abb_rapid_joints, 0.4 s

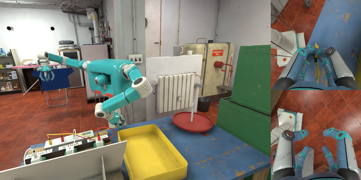R joints 56 93 -33 111 105 -104 158, 378 -434 288, 0 0 -100, -54 -84 0, 48, tips 0 -31 123, 31 0 123, 0 30 123, -30 0 123. L joints 64 68 -89 112 107 -94 -3, 239 344 44, -70 14 -70, -35 80 50, 4, tips 0 2 120, 5 0 122, 0 -15 121, -14 0 121. Torso joints 422. Base. Camera 877 995 569, -74 -61 -30, -63 78 -3
T_ROB_R: MoveAbsJ [56.4,93.3,-33.4,110.6,104.9,-103.8,158.4], vmax, fine, tool0;
T_ROB_R: g_MoveTo 47.9;
T_ROB_R: Set_thumb [0.0,-30.8,123.3];
T_ROB_R: Set_index [30.5,0.0,123.1];
T_ROB_R: Set_middle [0.0,30.5,123.2];
T_ROB_R: Set_ring [-30.3,0.0,123.5];
T_ROB_L: MoveAbsJ [63.7,67.9,-89.3,111.7,106.8,-94.3,-2.7], vmax, fine, tool0;
T_ROB_L: g_MoveTo 3.6;
T_ROB_L: Set_thumb [0.0,2.4,119.9];
T_ROB_L: Set_index [5.4,0.0,122.2];
T_ROB_L: Set_middle [0.0,-14.5,120.5];
T_ROB_L: Set_ring [-14.3,0.0,120.6];
Set_torso [422.5];
Set_base [0.0,0.0,0.0];

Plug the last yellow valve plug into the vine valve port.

T_ROB_R: MoveAbsJ [56.3,93.3,-33.4,110.7,104.9,-103.7,158.4], vmax, fine, tool0;
T_ROB_R: g_MoveTo 48.0;
T_ROB_R: Set_thumb [0.0,-30.0,123.1];
T_ROB_R: Set_index [29.8,0.0,123.1];
T_ROB_R: Set_middle [0.0,30.9,123.3];
T_ROB_R: Set_ring [-30.5,0.0,123.5];
T_ROB_L: MoveAbsJ [74.0,75.9,-82.9,114.3,116.9,-100.9,-8.9], vmax, fine, tool0;
T_ROB_L: g_MoveTo 0.0;
T_ROB_L: Set_thumb [0.0,-16.6,104.9];
T_ROB_L: Set_index [-26.6,0.0,93.2];
T_ROB_L: Set_middle [0.0,13.5,99.5];
T_ROB_L: Set_ring [13.7,0.0,99.6];
